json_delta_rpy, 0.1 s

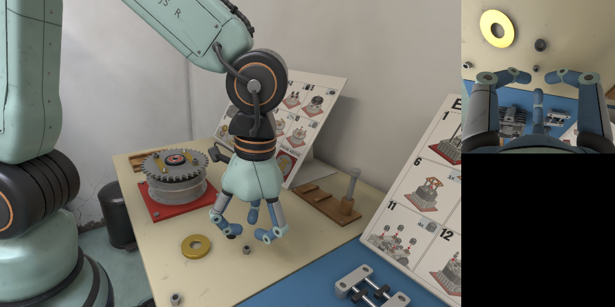R 270 -208 48, 0 1 -100, 95 -32 0, 25, tips 0 -20 133, 18 10 133, -18 10 132. Base. Camera 66 -462 345, 49 76 -42, 84 -54 1

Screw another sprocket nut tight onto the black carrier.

{"arm": {"position": {"x": 0.4, "y": 0.4, "z": -0.7}, "rotation": {"roll": -0.1, "pitch": 0.0, "yaw": 0.2}}}
